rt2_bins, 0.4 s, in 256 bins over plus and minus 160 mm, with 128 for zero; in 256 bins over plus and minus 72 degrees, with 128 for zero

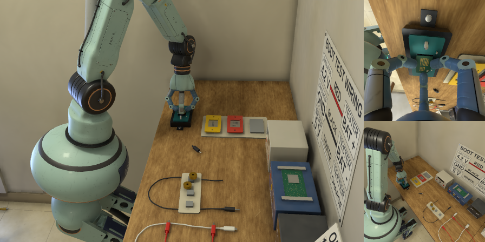R 238 158 31, -3 -22 -98, 87 -48 8, 28, tips 0 -25 132, 19 10 132, -18 9 132. Camera 324 -1143 811, -6 85 -53, 100 4 -4

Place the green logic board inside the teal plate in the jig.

0 128 128 127 126 130 128 231 128 128 128 128 128 128 128 128 128
